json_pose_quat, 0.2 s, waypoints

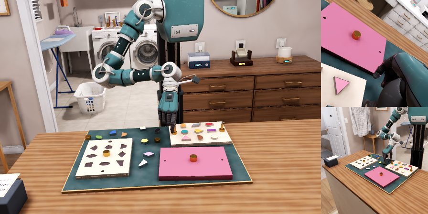R 424 -153 971, 0 1 -100, 90 -44 -1, 29, tips 15 16 124, 15 77 125, 7 43 74, -10 40 66, -21 39 60. Base. Camera 1405 -462 1495, -89 24 -39, 27 96 -4
{"arm": {"position": [0.424, -0.153, 0.971], "rotation": [0.004, -0.847, -0.531, -0.001], "gripper": 0.029, "thumb": [0.015, 0.016, 0.124], "index": [0.015, 0.077, 0.125], "middle": [0.007, 0.043, 0.074], "ring": [-0.010, 0.040, 0.066], "little": [-0.021, 0.039, 0.060]}, "base": [0.000, 0.000, 0.000]}

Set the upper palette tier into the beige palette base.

{"arm": {"position": [0.432, -0.263, 0.971], "rotation": [0.001, -0.880, -0.476, -0.001], "index": [0.015, 0.078, 0.125], "ring": [-0.010, 0.041, 0.066]}, "base": [-0.001, 0.000, 0.000]}
